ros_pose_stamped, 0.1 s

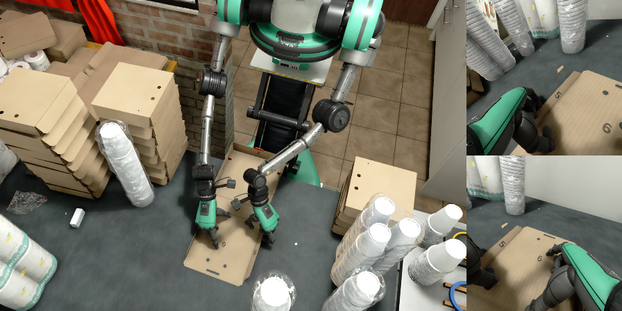R 629 -37 12, 1 42 -91, 100 1 1, 75, tips 16 -16 121, 15 104 124, 6 44 74, -10 40 66, -21 39 60. L 599 77 13, 22 -22 -95, -39 -91 12, 24, tips 16 -20 106, 16 -75 107, 6 -44 74, -10 -40 66, -21 -39 60. Base. Camera 1053 184 1192, -51 -21 -83, -35 94 -2
right_pose: {position: {x: 0.6288, y: -0.0371, z: 0.0117}, orientation: {x: -0.684, y: -0.696, z: -0.157, w: 0.150}}
right_gripper: {position: 0.0749}
right_thumb: {thumb_x: 0.0162, thumb_y: -0.0162, thumb_z: 0.1214}
right_index: {index_x: 0.0152, index_y: 0.1038, index_z: 0.1240}
right_middle: {middle_x: 0.0062, middle_y: 0.0436, middle_z: 0.0742}
right_ring: {ring_x: -0.0098, ring_y: 0.0401, ring_z: 0.0663}
right_little: {little_x: -0.0212, little_y: 0.0390, little_z: 0.0597}
left_pose: {position: {x: 0.5987, y: 0.0770, z: 0.0132}, orientation: {x: 0.969, y: -0.192, z: 0.129, w: 0.089}}
left_gripper: {position: 0.0244}
left_thumb: {thumb_x: 0.0159, thumb_y: -0.0198, thumb_z: 0.1063}
left_index: {index_x: 0.0164, index_y: -0.0748, index_z: 0.1067}
left_middle: {middle_x: 0.0063, middle_y: -0.0437, middle_z: 0.0739}
left_ring: {ring_x: -0.0098, ring_y: -0.0404, ring_z: 0.0660}
left_little: {little_x: -0.0213, little_y: -0.0390, little_z: 0.0596}
base: {forward: 0.0000, left: 0.0000, turn_left: 0.000}

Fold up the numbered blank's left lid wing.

right_pose: {position: {x: 0.6230, y: -0.0371, z: -0.0096}, orientation: {x: -0.685, y: -0.696, z: -0.148, w: 0.155}}
right_gripper: {position: 0.0599}
right_thumb: {thumb_x: 0.0119, thumb_y: -0.0053, thumb_z: 0.1234}
right_index: {index_x: 0.0148, index_y: 0.0907, index_z: 0.1269}
right_middle: {middle_x: 0.0062, middle_y: 0.0435, middle_z: 0.0741}
right_ring: {ring_x: -0.0099, ring_y: 0.0405, ring_z: 0.0658}
right_little: {little_x: -0.0208, little_y: 0.0390, little_z: 0.0593}
left_pose: {position: {x: 0.5997, y: 0.0694, z: 0.0097}, orientation: {x: 0.968, y: -0.195, z: 0.127, w: 0.093}}
left_gripper: {position: 0.0185}
left_index: {index_x: 0.0184, index_y: -0.0618, index_z: 0.1037}
left_middle: {middle_x: 0.0063, middle_y: -0.0436, middle_z: 0.0734}
left_ring: {ring_x: -0.0099, ring_y: -0.0406, ring_z: 0.0661}
left_little: {little_x: -0.0209, little_y: -0.0390, little_z: 0.0603}
base: {forward: 0.0000, left: -0.0001, turn_left: 0.000}
